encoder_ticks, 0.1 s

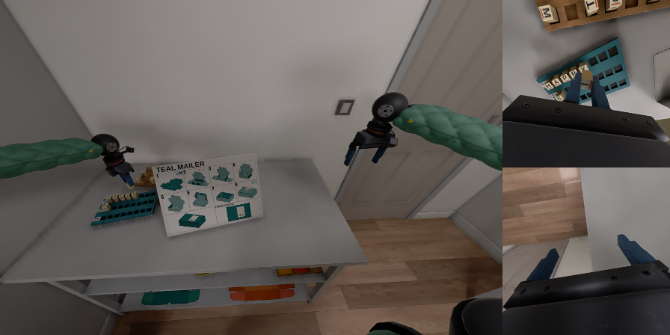R joints 59 82 -51 119 -90 98 -144, 601 -517 1082, 0 0 -100, 0 100 0, 110. L joints 98 60 -114 94 -87 72 -2, 797 475 916, 0 0 -100, -56 -83 0, 19. Torso joints 705. Base. Camera 146 -14 1475, 77 -11 -63, -15 -99 0
2716,2984,1462,3406,1024,3165,406,110,3162,2736,748,3115,1054,2870,2026,19,705,0,0,2048

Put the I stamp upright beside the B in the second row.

2716,2984,1462,3406,1024,3165,406,110,3160,2761,751,3127,1046,2873,1906,9,705,0,0,2048
